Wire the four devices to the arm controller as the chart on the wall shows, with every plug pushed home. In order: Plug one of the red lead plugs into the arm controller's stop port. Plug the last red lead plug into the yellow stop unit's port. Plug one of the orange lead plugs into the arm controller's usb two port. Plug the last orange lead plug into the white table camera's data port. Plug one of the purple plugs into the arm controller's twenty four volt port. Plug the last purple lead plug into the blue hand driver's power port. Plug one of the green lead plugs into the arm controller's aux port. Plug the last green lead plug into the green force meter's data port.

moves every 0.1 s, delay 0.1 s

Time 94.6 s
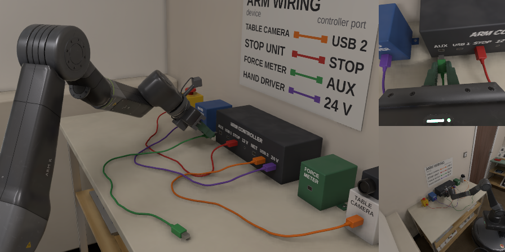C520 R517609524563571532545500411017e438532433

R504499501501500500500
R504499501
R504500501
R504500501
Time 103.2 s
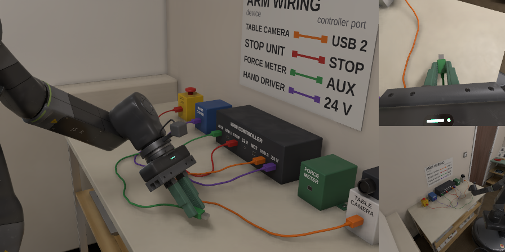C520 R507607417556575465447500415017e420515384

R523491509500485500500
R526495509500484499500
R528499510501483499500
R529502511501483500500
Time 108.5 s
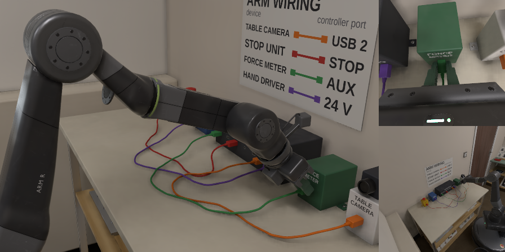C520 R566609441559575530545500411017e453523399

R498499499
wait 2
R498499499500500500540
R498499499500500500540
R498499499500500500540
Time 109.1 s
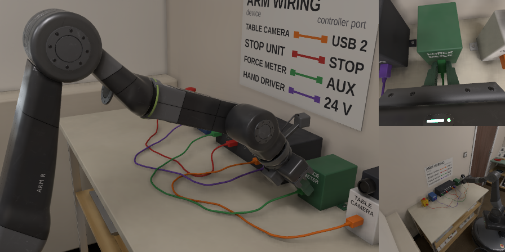C520 R566609441559575530545500411017e452523399

R498499499500500500540
R499499500500500500540
R499499500500500500533
hold
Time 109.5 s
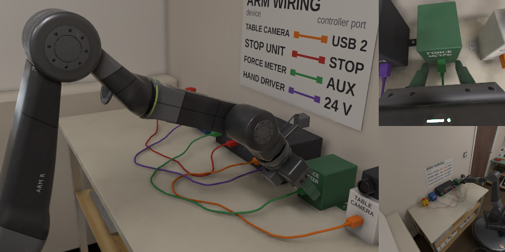C520 R566609441559575530545500411073e452523399

R499499500
R495496498
R489490495
R480482490
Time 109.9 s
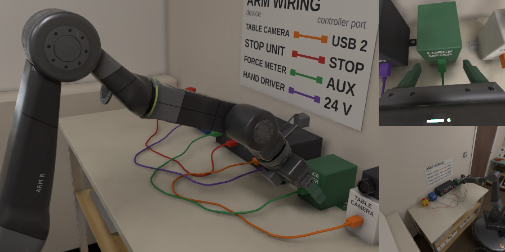C520 R564608440559575530545500411090e450522397

R472476486
R467472484
R465470483
R466470483
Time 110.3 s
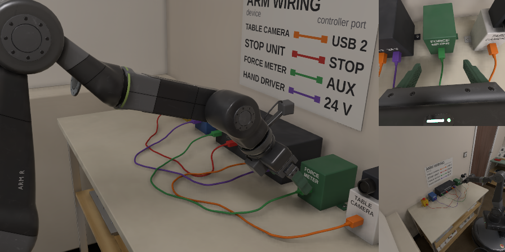C520 R554599435559575530545500411090e439518391

R467472484
R471476486
R478482489
R487489494
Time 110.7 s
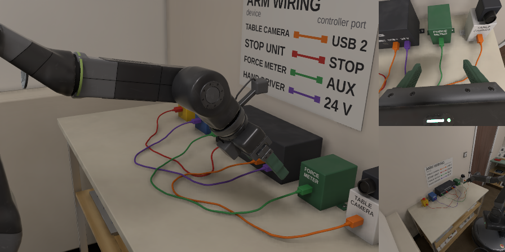C520 R540587428559574530545500411090e422515382

R495495498
hold
hold
hold
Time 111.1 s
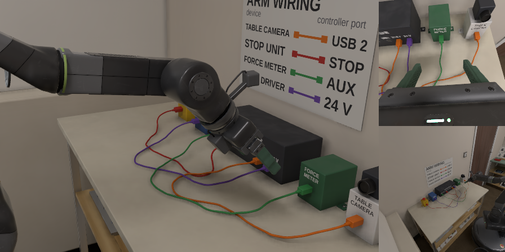C520 R537584426559575530545500411090e418515380

hold
R500500501
hold
hold
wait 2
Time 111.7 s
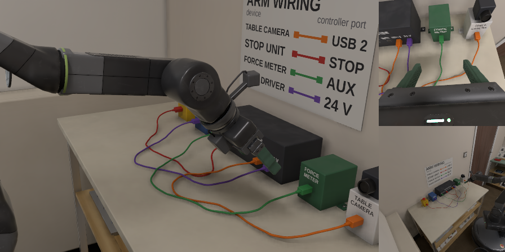C520 R537584426559575530545500411090e418515380

hold
hold
hold
hold
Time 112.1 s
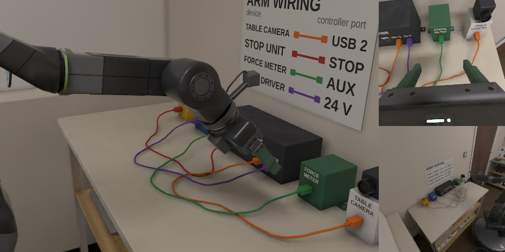C520 R537584426559575530545500411090e418515380

hold
hold
hold
hold
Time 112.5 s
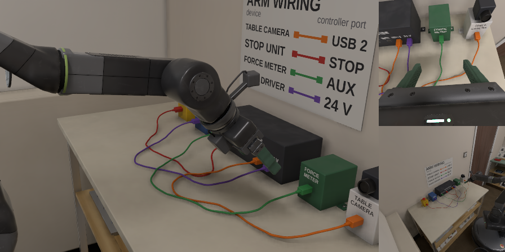C520 R537584426559575530545500411090e418515380

done
